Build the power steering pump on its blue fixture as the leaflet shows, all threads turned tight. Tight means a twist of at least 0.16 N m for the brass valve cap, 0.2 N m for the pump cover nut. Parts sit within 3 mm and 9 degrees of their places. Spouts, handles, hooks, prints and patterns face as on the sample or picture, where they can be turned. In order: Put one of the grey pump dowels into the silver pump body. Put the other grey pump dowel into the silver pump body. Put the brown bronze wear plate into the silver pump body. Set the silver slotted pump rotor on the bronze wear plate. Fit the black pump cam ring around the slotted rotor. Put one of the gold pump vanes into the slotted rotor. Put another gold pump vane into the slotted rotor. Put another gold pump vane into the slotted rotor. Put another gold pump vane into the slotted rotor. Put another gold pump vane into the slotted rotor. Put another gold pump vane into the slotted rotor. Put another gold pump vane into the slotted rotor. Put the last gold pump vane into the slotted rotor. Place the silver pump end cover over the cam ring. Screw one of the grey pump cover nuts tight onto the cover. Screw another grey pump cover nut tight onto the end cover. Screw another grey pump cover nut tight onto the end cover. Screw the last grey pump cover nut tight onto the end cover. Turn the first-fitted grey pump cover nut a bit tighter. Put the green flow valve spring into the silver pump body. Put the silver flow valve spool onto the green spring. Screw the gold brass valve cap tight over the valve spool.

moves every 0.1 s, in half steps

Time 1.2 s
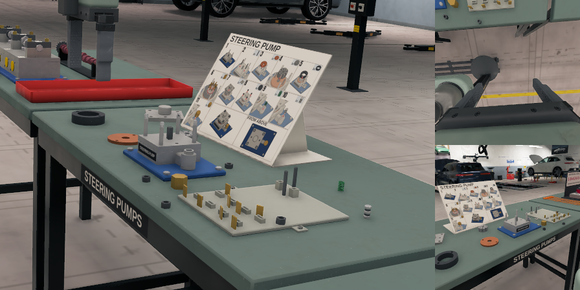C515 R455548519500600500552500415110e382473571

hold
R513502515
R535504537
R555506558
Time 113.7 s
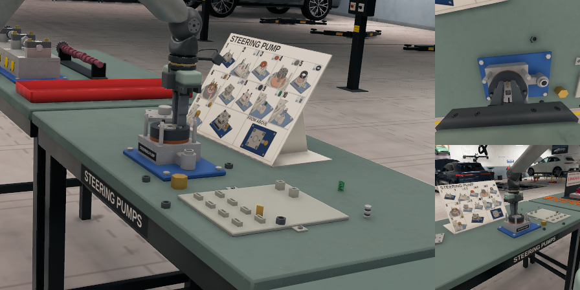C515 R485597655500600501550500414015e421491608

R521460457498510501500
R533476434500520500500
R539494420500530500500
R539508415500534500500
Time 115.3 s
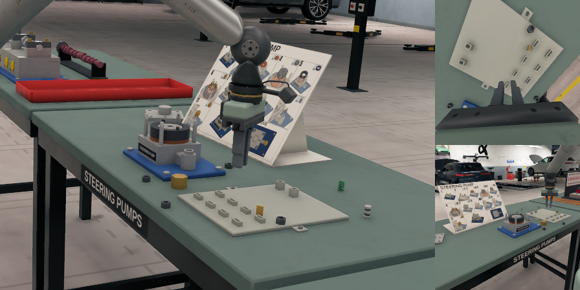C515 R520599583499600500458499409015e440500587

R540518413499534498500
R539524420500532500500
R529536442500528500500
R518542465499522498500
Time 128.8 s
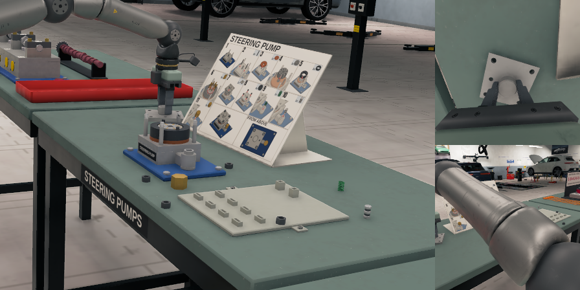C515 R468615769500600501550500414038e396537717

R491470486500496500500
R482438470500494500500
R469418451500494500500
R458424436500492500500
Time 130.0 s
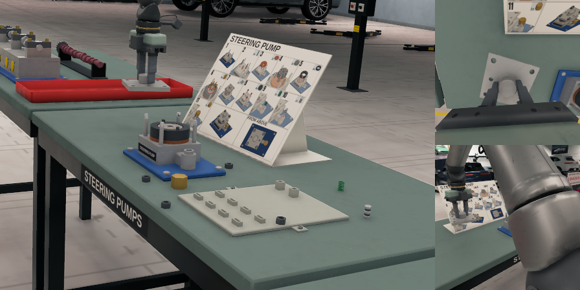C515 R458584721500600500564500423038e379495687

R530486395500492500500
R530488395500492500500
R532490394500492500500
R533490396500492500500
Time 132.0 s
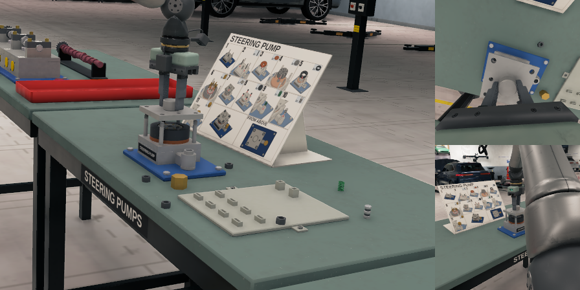C515 R480587652500600500579500438038e392505658

R498508501
R500508500
R500508500
R500508500
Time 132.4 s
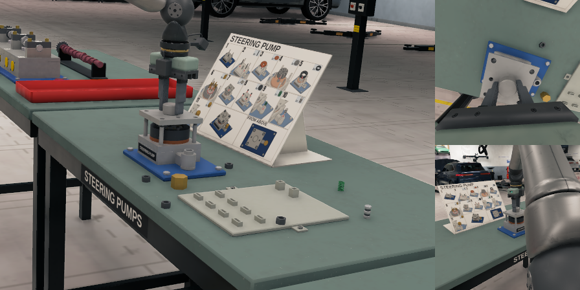C515 R480590652500600500579500439038e393506658

R498506501
R498508501
R500508500
R500508500
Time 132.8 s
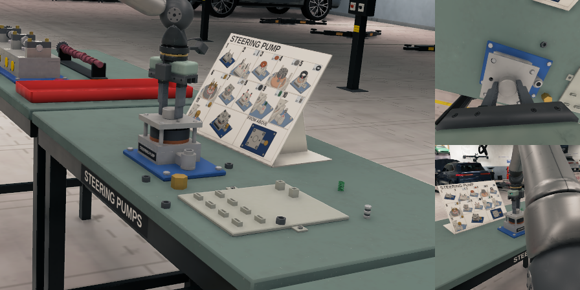C515 R480592652500600500579500439038e393506658

R500508500
hold
hold
R498500501500500500515
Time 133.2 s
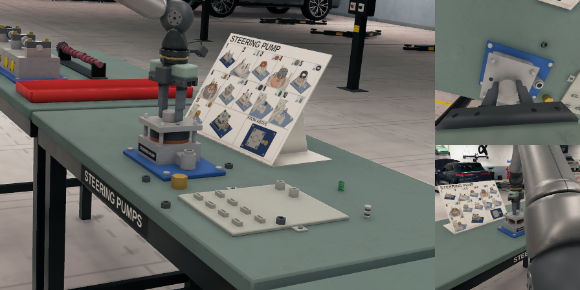C515 R480593652500600500579500439038e394507658

hold
hold
hold
hold
hold
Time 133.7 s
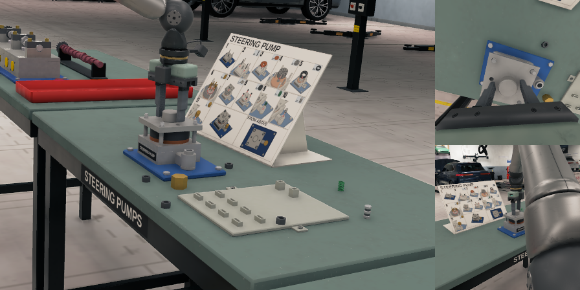C515 R479593652500600500579500439053e394507658

R500482500
R500464500
R500460500
R500468500
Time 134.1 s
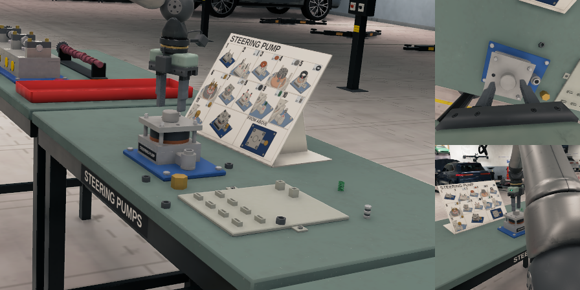C515 R479586652500600500579500439053e392505658

R500480500
hold
hold
hold
B500497500
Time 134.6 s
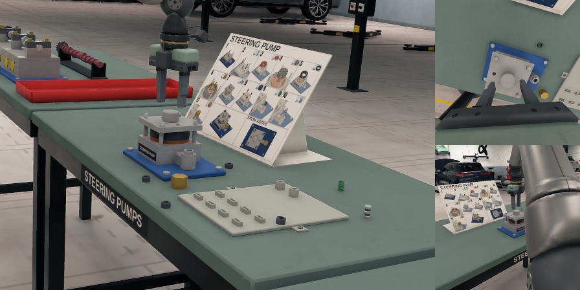C515 R479585652500600500579500439053e392504658

B500491500
B499482500
B499473500
B500464499
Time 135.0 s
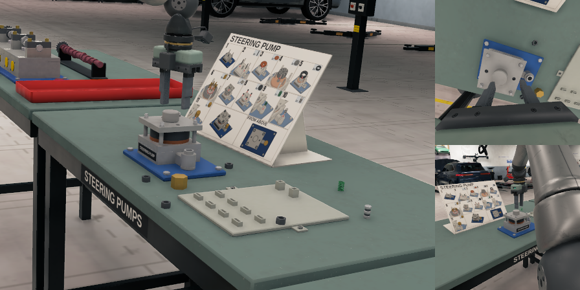C515 R483585646500600500579500439053e395504652

B500456499
B499449500
B499444500
B500440499
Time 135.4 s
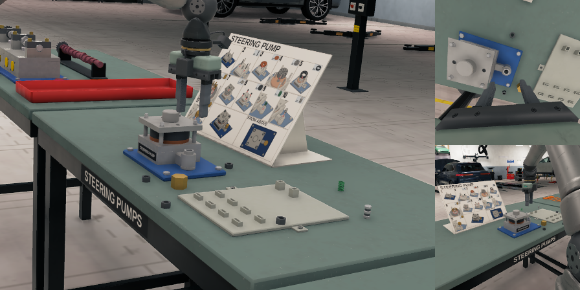C515 R494585627500600500579500439053e407504633

B499436499
B499434499
B499433499
B499434499
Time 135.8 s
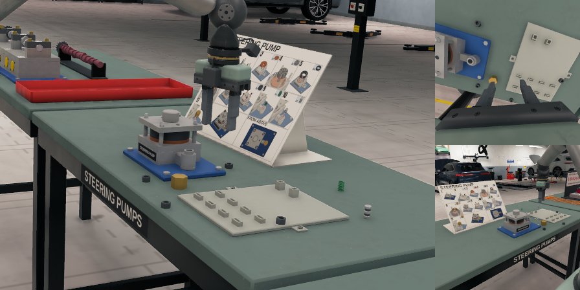C515 R509585601500600500579500438053e421504607

B500436500
B499440500
R500500500 B499444499
B500450499
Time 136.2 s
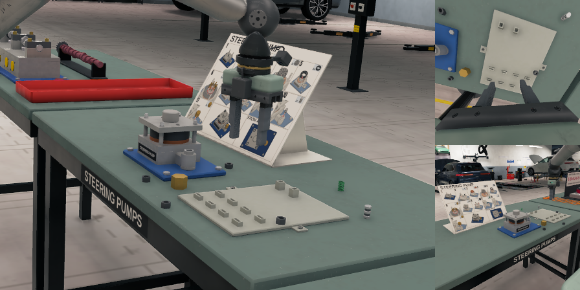C515 R523585576500600500579500438053e435505583

B500456500
B500463500
B500472500
hold
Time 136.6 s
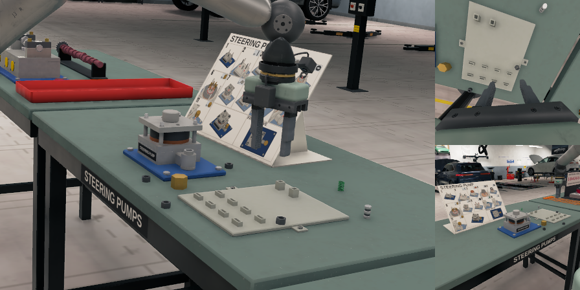C515 R532585562500600500579500438053e444505568

hold
hold
hold
hold
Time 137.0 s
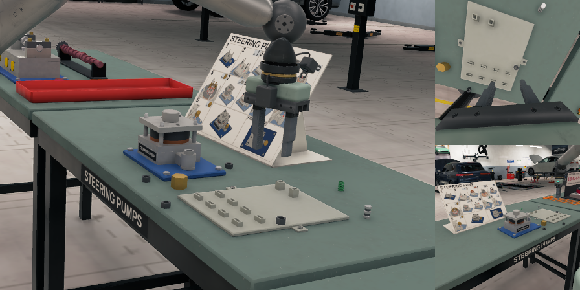C515 R532585562500600500579500438053e444505568

hold
R514520491500520500477
R526546483500540500500
R532574483500558500500
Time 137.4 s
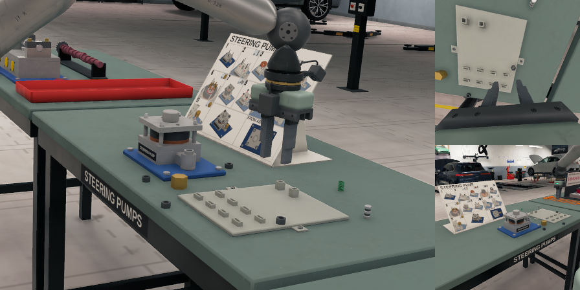C515 R535590560500600500568500427030e448509568

R527586485500568500500
R518586490500564500500
R509572495500554500500
R502540499499532498500
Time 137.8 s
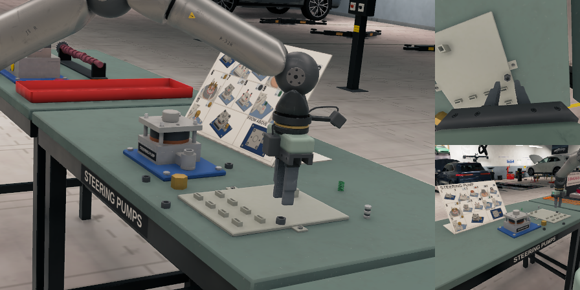C515 R539606558499600500531501405030e455519570

hold
hold
hold
R500516500501498502500
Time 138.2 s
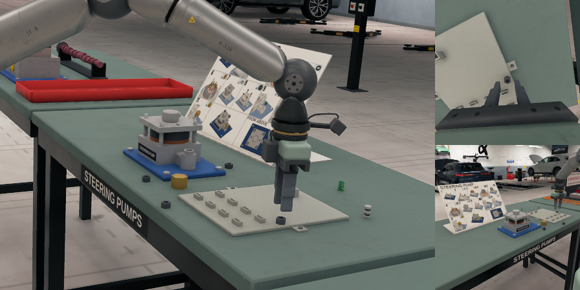C515 R539609558500600500523500403030e455519570

R500530500
R500534500500498500500
R498528501
R498518501500498500500
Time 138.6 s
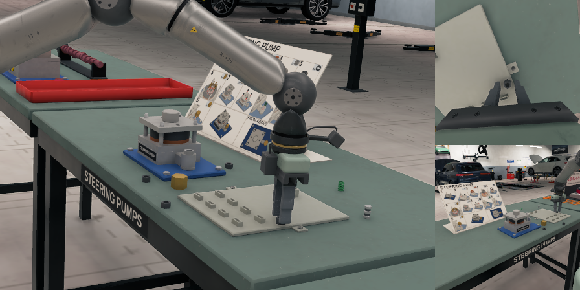C515 R539616558500600500524500403030e457522570

R500506500
hold
hold
R500500500500500500470
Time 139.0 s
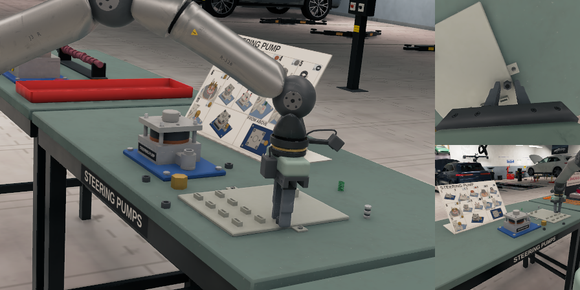C515 R539617558500600500525500403030e457522570

hold
hold
hold
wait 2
R492484515500494500500
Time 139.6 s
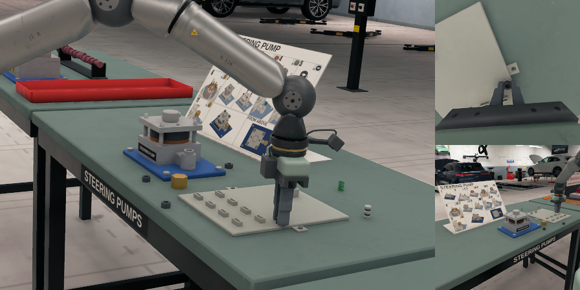C515 R539617558500600500525500403016e457522570

R484468533500484500500
R471464558500470500500
R461472580500458500500
R456472590498454501500
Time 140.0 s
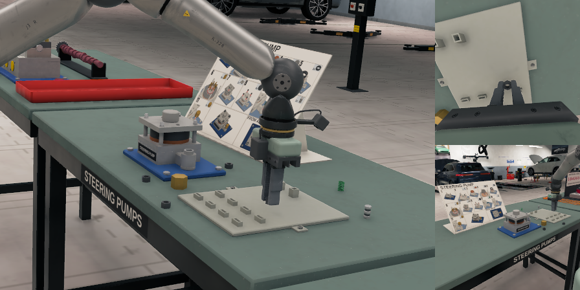C515 R533610570500600500545500411016e451512574

R454472591500452500500
R456474589500452500500
R454474589501452502500
R454472591501452502500
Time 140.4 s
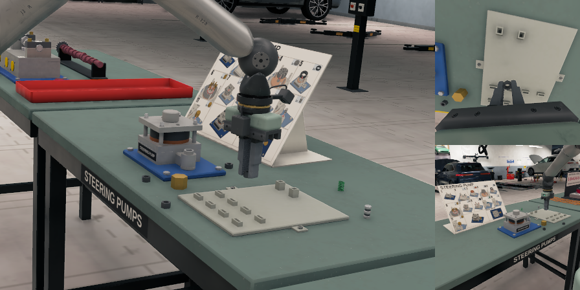C515 R524605587500600500571500430016e443503581

R456472589500452500500
R456472590500454500500
R456474590501454502500
R456474589501452502500
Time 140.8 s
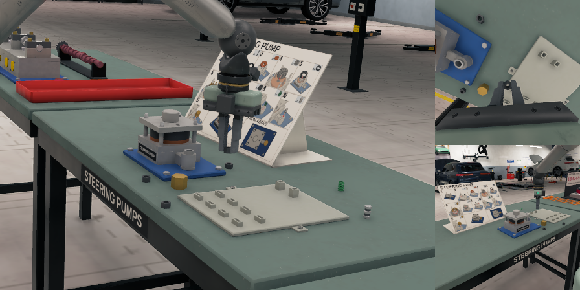C515 R512598610500600500594500465016e436496586

R456472589500452500500
R454472591500452500500
R454474591500452500500
R456474589501454502500
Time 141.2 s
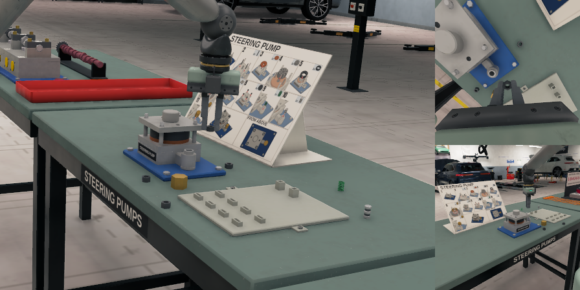C515 R502592630500600500600500502016e431493592

R456472589501454502500
R456472589502452499500
R456472589502452499500
R456474589500454500500
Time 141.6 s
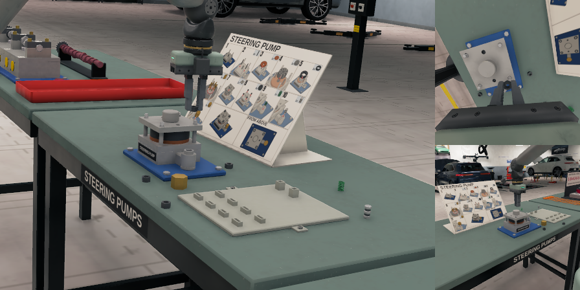C515 R492585650500600500592500538016e427492597

R458478588500456500500
R466490568500464500500
R477504546500476500500
R489530525501488502500
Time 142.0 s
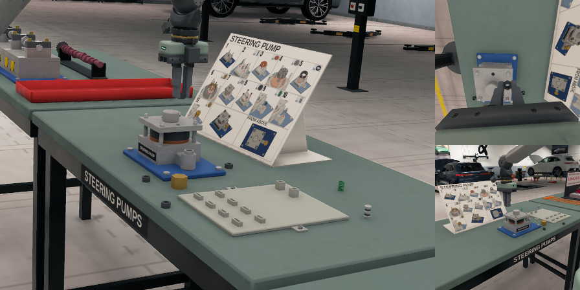C515 R484583665500600500579500562016e427493602

R496546508
R500534500
hold
hold
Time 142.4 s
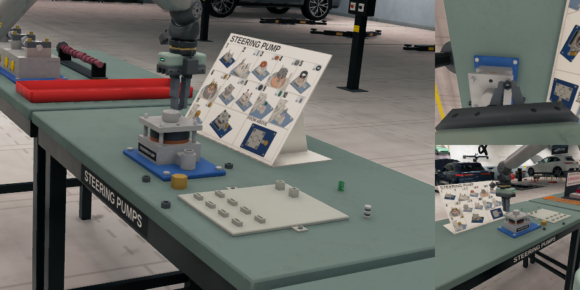C515 R483590666499600500578501563016e429495604

hold
R502502499
R502506499501500497500
R502510499
R500508500
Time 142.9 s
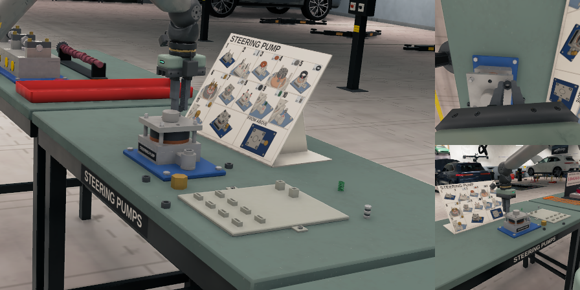C515 R484591666500600500578499563016e429495604

R501510502
R500510500
R500508500
hold
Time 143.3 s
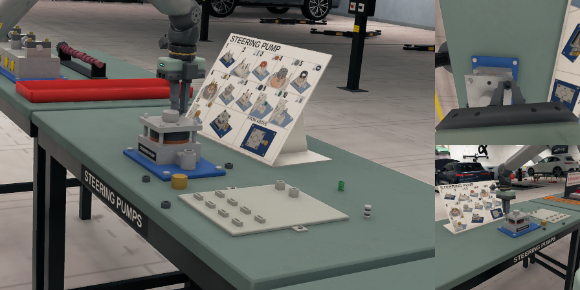C515 R484592666500600500578500563016e430496604

hold
hold
R500502500500508500500
R500502500500546500500
R500502500500586500500
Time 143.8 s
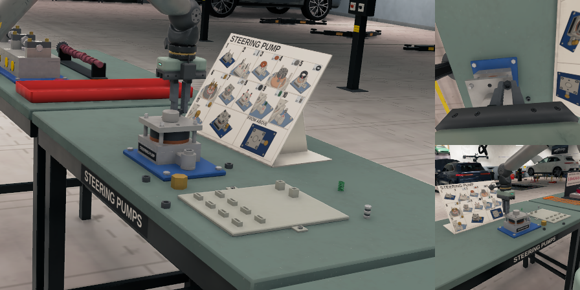C515 R484592666500600500591500542016e429495605

R500504500500604500500
R500504500500606500500
R500504500500608500500
R500504500502608499500
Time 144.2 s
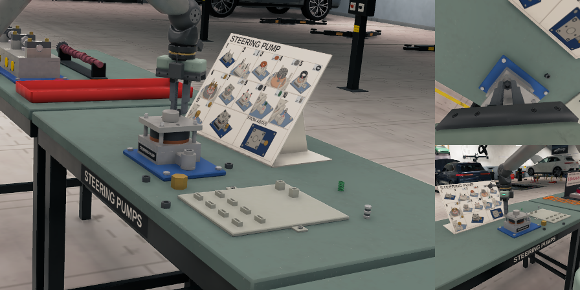C515 R483592666500600500596500472016e425494610

R502504499502608499500
R502504499502606499500
R502504499500606500500
R502504499500608500500
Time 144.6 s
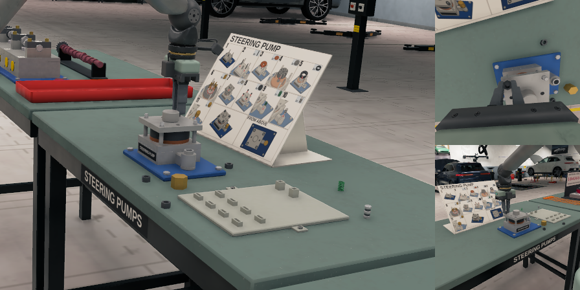C515 R483592666500600500535500406016e421494615

R502504499502608499500
R502504499502608499500
R502504499502606499500
R502504499502606499500
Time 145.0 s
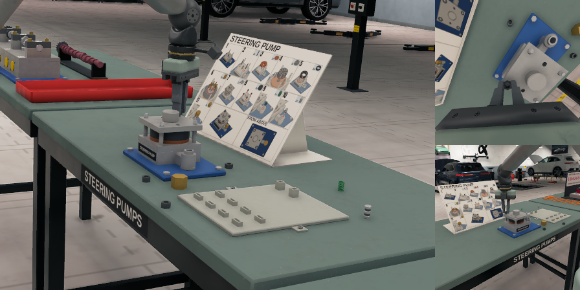C515 R483593666500600500464500407016e417494620

R502504499502608499500
R502504499502608499500
R502504499502606499500
R502504499502608499500
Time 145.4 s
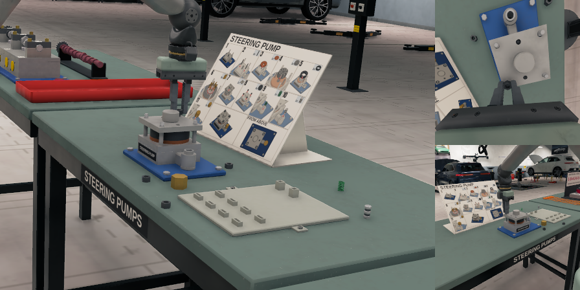C515 R483593667500600500407500464016e413495625

R502504499502608499500
R502504499502600499500
R502502499502562499500
hold
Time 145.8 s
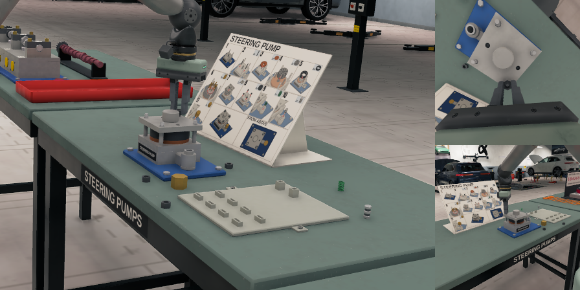C515 R484593667500600500405500531016e410497629

hold
hold
R502502499499500498512
hold
R500502500
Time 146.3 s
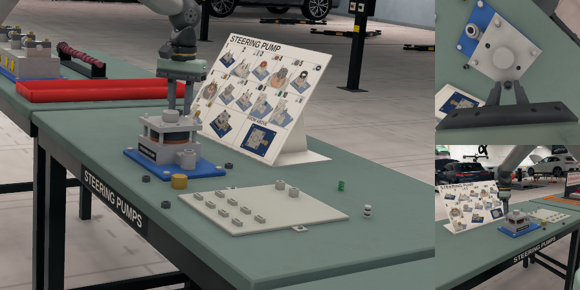C515 R484593666501600500405501532028e410497629

hold
R498500501500474500500
R498500501500428500500
R500500500500396500500
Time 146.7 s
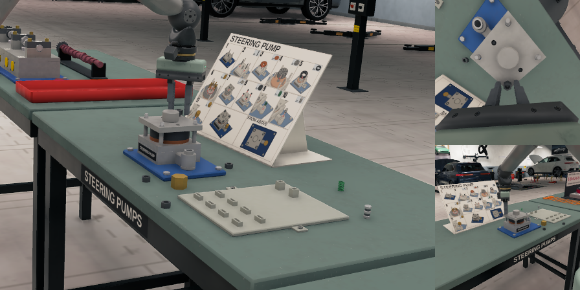C515 R484593666501600500400501506028e411496627

R500500500500388500500
R500500500500388500500
R500500500500388500500
R502500499500386500500
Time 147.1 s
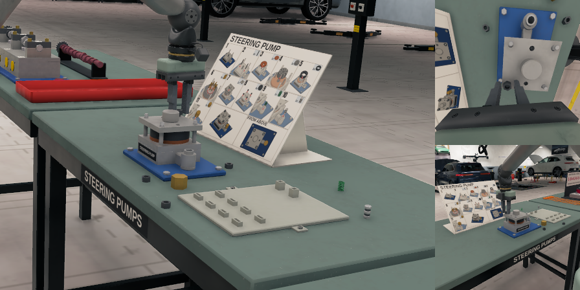C515 R483593666501600500423501436028e415494622

R500500500498386501500
R500500500498388501500
R500500500500388500500
R500500500500388500500
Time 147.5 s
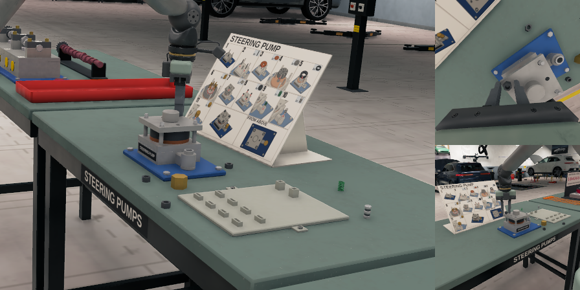C515 R484593666500600500500500400028e419494617

R500500500500388500500
R500500500500388500500
R499500498499388498500
R500500500499388498500
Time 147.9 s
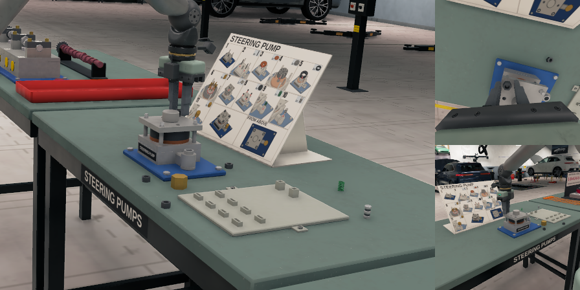C515 R484593666500600500577500436028e423494612

R500500500498386501500
R500500500498386501500
R500500500500388500500
R500500500500388500500
